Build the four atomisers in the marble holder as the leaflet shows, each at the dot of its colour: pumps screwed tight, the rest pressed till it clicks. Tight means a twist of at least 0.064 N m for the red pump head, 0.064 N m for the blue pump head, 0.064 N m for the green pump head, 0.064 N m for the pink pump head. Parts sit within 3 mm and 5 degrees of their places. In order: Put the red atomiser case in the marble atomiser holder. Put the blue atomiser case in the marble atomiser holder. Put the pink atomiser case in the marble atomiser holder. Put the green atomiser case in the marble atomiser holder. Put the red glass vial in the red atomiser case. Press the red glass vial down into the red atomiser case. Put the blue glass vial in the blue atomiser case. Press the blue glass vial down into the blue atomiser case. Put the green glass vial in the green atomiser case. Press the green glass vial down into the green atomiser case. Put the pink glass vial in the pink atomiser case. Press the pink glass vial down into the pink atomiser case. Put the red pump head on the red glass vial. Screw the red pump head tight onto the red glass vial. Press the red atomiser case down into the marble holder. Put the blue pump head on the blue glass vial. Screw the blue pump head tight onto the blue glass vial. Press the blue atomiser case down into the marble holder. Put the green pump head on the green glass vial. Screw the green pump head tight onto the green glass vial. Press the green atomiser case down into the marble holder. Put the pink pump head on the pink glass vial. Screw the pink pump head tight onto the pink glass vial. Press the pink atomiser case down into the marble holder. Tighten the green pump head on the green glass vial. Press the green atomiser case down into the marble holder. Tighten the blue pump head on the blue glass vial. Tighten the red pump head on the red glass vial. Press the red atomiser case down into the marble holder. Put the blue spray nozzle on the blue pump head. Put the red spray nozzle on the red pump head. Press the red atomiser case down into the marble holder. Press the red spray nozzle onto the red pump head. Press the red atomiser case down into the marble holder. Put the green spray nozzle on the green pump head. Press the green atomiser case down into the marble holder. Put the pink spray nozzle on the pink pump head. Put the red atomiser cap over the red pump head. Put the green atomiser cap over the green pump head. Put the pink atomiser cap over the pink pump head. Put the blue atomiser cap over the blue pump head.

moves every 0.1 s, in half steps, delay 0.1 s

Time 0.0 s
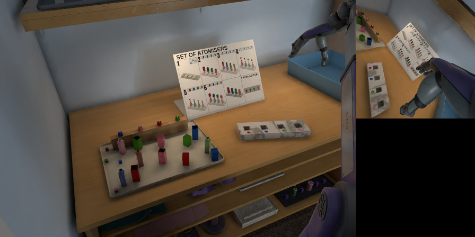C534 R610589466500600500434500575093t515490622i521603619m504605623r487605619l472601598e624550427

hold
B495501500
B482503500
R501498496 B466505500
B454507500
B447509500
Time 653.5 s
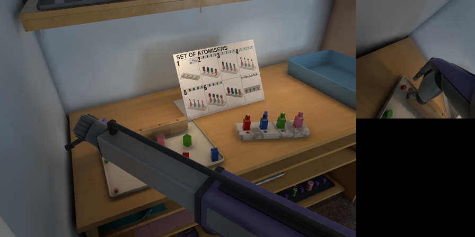C534 R419652439516595526459482589008t515529622i515567623m506536587r491532578l481532570e446609387

R502530499
R502522499
R502516499
hold
hold
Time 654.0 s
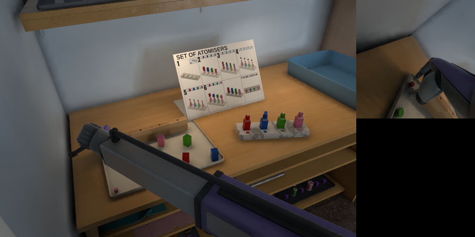C534 R419659438516595527458482589007t515529621i515567623m506536587r491532578l481532570e446615386

hold
R503490503t501499501
R503476503
R503456503500500500500t501499501
R504444501
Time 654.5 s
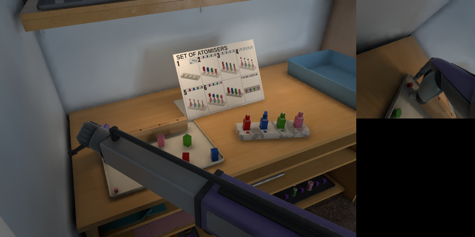C534 R419657439516595527458482589008t515529622i515567623m506536587r491532578l481532570e447613387

R504448501
R502462501
R502478501
hold
hold
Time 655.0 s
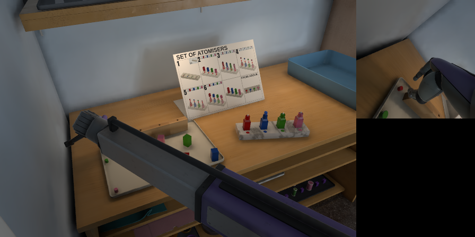C534 R419648439516595526458482589008t515528622i515567623m506536587r491532578l481532570e447605387

R502498499
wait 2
R502512499
R501526498
R501536498498500499500
R501536498
R502532499
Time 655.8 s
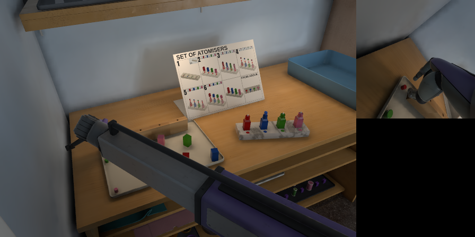C534 R419652438516595526458482589008t515528622i515567623m506536587r491532578l481532570e446609387

R502528499
R502520501
R502514501
R504508501
hold
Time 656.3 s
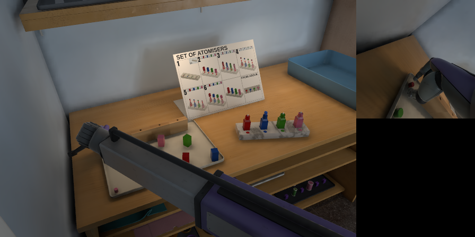C534 R419659438516595526458483589008t515528622i515567623m506536587r491532578l481532570e446614387

hold
Rt500499500
hold
R504496501
R504484501
R504466501
R504448501
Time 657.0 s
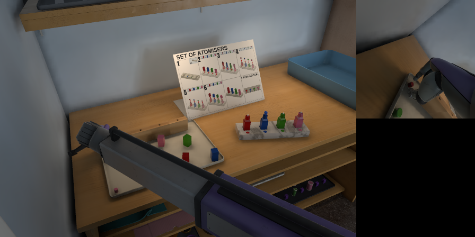C534 R419658438516595526458483589008t515529622i515567623m506536587r491532578l481532570e446614387

R502444501
R502456501
R502472501
R502484501
hold
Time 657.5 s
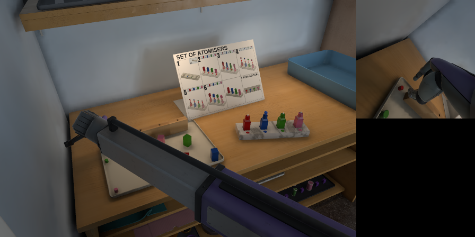C534 R419648439516595526458483589008t515529622i515567623m506536587r491532578l481532570e446605387

hold
hold
R502512499
R502528499502500499500
R502538499
R502536499
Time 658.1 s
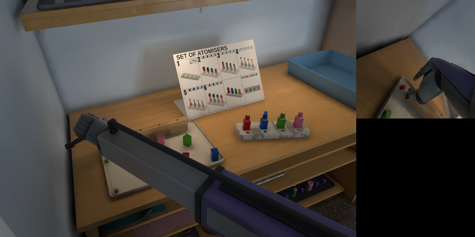C534 R419652439517595527458482589008t515529622i515567623m506536587r491532578l481532570e446607387

R504532499
R502528499
R502520499
R502514499
R502508499
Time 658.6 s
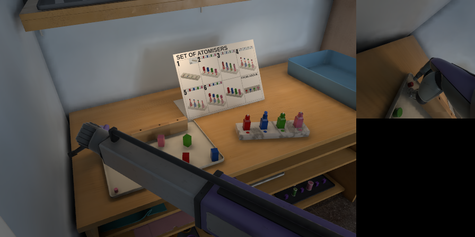C534 R419658438517595527458482589008t515529622i515567623m506536587r491532578l481532570e446614386

hold
hold
hold
R503490503
R503474503
R503456503
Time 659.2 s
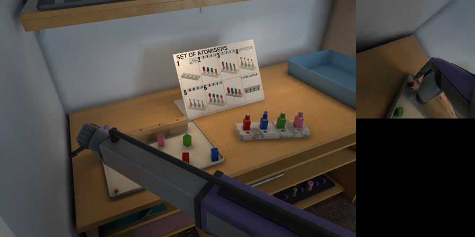C534 R419658438517595527458482589008t515529622i515567623m506536587r491532578l481532570e446614386

R502444501
R502448501
R502462501
R502478501
hold
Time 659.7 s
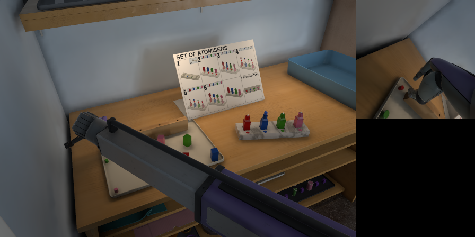C534 R419648439517595527458482589008t515529622i515567623m506536587r491532578l481532570e446606387

hold
hold
R502512499
R502526499499502502500
R502538499
R502536499
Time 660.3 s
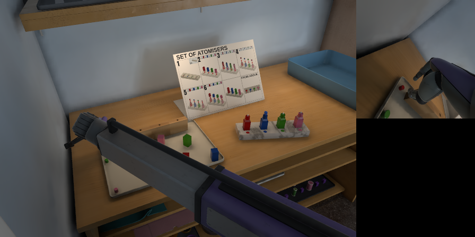C534 R419650439517595527459482589008t515529622i515567623m506536587r491532578l481532570e446607387

R504532499
R502528499
R502520499
R502516499
hold
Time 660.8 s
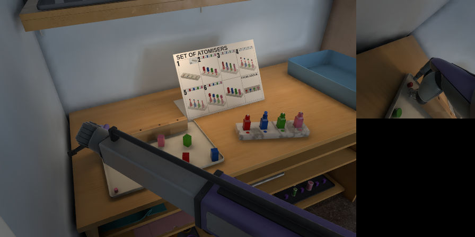C534 R419658438516595526459482590008t515529622i515567623m506536587r491532578l481532570e446614386

R502504501498500499500
hold
R504502501
R504502501
R504494501
R503482503
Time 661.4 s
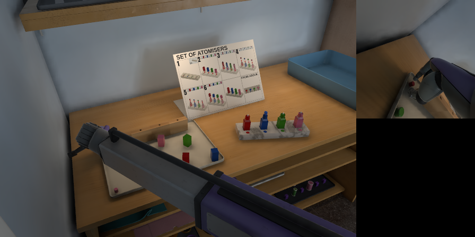C534 R419659438517595525459483590007t515530622i515567623m506536587r491532578l481532570e446614387

R503464503
R504448501
R502446501
R502454501
R502470501
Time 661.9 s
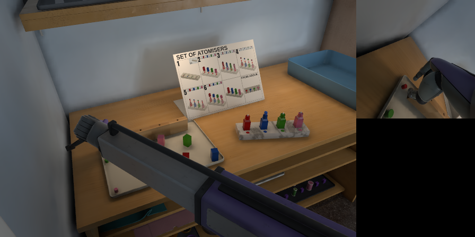C534 R419651439517595526459483590008t515529622i515567623m506536587r491532578l481532570e446607387

hold
hold
hold
R502512499
R502526499502498501500
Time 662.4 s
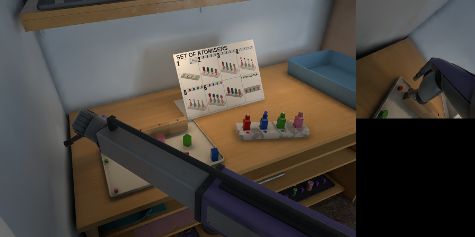C534 R419648439517595526459483590008t515529622i515567623m506536587r491532578l481532570e446604387

R501536498
R501536498
R502534499
R502528499
R502520501
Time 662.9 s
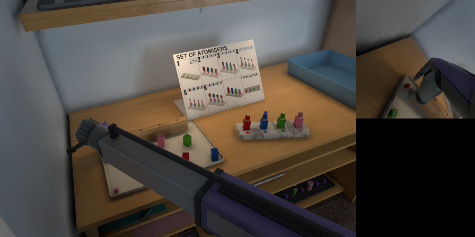C534 R419656438516595527458482589008t515529622i515567623m506536587r491532578l481532570e446612386

R502516501
hold
hold
hold
R504490501
